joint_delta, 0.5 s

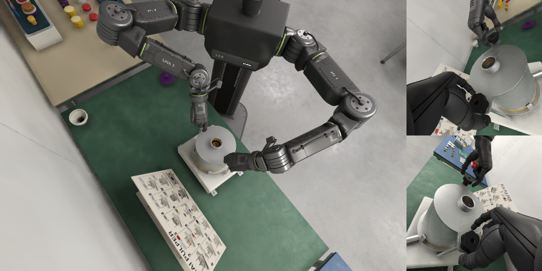R joints 118 36 -117 137 59 -60 88, 407 -47 1023, -1 -1 -100, 91 41 -1, 33, tips 13 7 104, 17 68 106, 6 37 55, -9 35 49, -19 34 44. L joints 102 45 -106 94 123 -53 -45, 524 115 1026, 0 0 -100, -13 99 0, 30, tips 17 -11 104, 12 -69 105, 6 -37 55, -8 -35 48, -19 -35 44. Torso joints 737. Base. Camera 775 11 1844, -36 -4 -93, -30 95 7

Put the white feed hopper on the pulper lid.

R500500500500500500500527t501483499i495520498m500500507r500499505l500500504 L500500500500500500500501t497501500i500500499m500500506r500502506l501503504 B500500500
